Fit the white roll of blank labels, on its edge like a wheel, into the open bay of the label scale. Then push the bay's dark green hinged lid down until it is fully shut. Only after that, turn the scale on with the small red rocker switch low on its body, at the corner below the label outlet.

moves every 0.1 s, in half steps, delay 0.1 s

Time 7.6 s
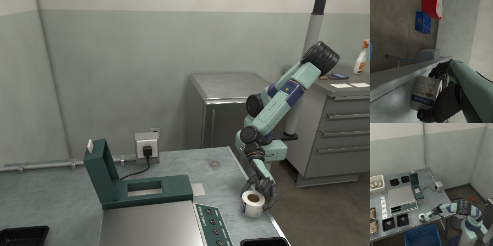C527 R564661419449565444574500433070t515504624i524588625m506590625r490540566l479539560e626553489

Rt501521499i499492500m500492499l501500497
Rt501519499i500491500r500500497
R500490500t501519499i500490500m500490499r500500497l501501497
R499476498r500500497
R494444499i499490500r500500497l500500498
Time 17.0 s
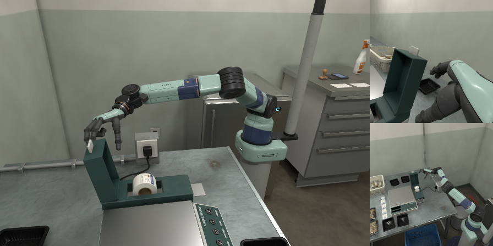C527 R433615431501574433438448441089t515495625i524599625m506599625r490540566l479539560e541580486

R488512401499486520500
R510512408500490514500
R513508438498494508500
hold
hold
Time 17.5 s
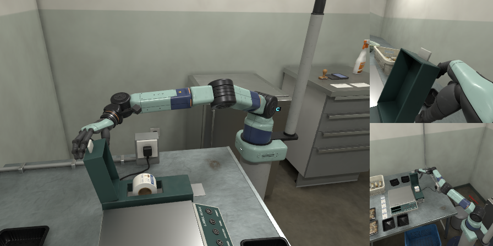C527 R432617416499574433447443437089t515495625i524599625m506599625r490540566l479539560e538588484

hold
hold
R521492502501500502500t500497499i500503500m500503500
R543484509502498503500i500504500
R563476515503492512500e556446483
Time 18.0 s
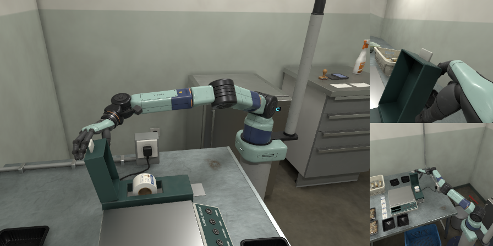C527 R436615416498574433448442437096t515492624i524605625m506601625r490540566l479539560e541586483

R570476520508486522500t500499500e559444486
R572476521509480530500e556448490
R575478521510476536500i500498500
R575484524510474539500i500499500
R575492524511472541500
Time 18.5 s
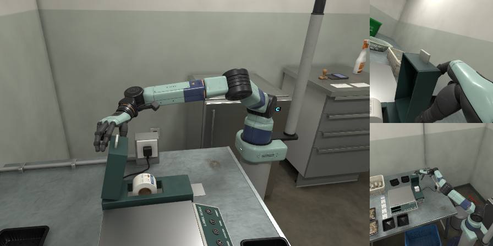C527 R449611420491577437469438428095t515492624i524602625m506602625r490540566l479539560e553575480

R574500522513472540500
R572508521513472540500
R571518519513472540500
R568526518511472541500
R566536518510472539500e538490488
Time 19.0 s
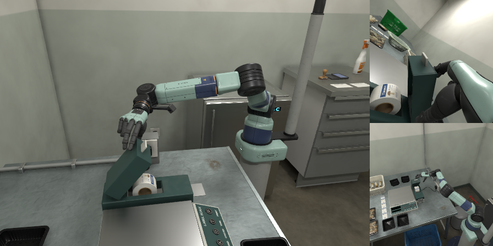C527 R465614425479578441505441420096t515492624i524603625m506602625r490540566l479539560e563571477

R560542517512472538500
R556550515513472540500
R551556511513474540500
R543560509510476536500
R535558508509478530500
